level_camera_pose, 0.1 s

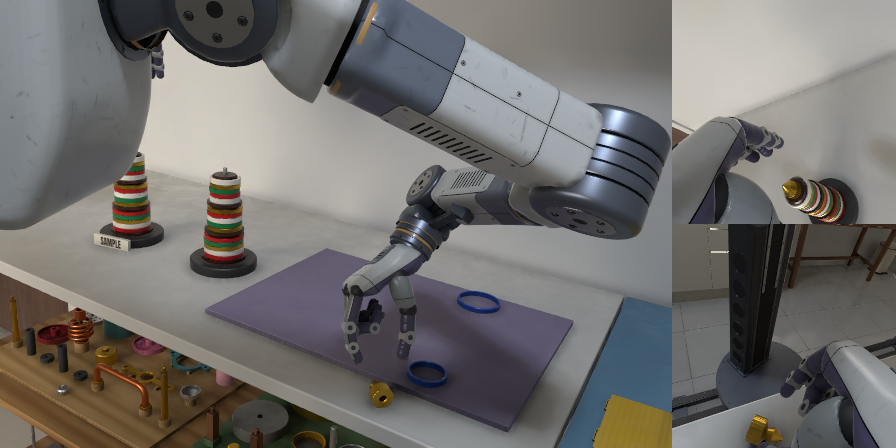R 84 403 703, 11 91 -40, -96 0 -28, 28, tips 15 17 124, 15 77 125, 6 44 75, -10 40 66, -22 39 60. L -327 131 1126, 0 100 0, -14 0 -99, 96, tips 15 12 123, 21 -106 124, 4 -106 125, -13 -107 122, -28 -104 102. Base. Camera 468, 2 32 95, 100 -7 0
R521601426511591460404500472028t500500500i500500500m500500500r500500500l500500500 L418533531500600500486500401096t500500500i500500500m500500500r500500500l500500500 B500500500

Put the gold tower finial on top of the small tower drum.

R521602426511591460404500472028t500501500i500499500
